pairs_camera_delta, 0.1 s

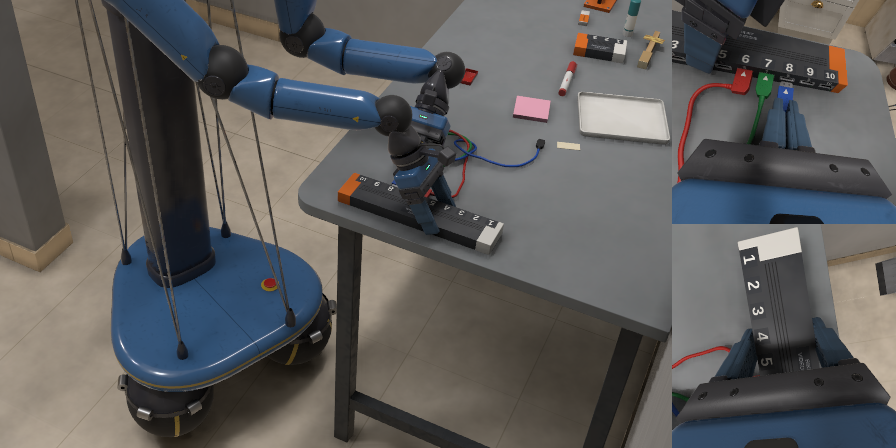R 197 -16 1762, 43 81 40, -47 58 -66, 70. L 141 -111 1861, -39 91 -12, -88 -33 34, 6. Base. Camera 1174, 1 -75 -66

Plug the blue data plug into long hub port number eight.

R: position x=-1 y=+4 z=+4 rotation rx=+0.3 ry=-0.1 rz=+0.2 grip=-10 | L: position x=+0 y=+1 z=-1 rotation rx=+0.0 ry=+0.0 rz=+0.1 grip=-6 | base forward=+0 left=+0 turn_left=+0.0
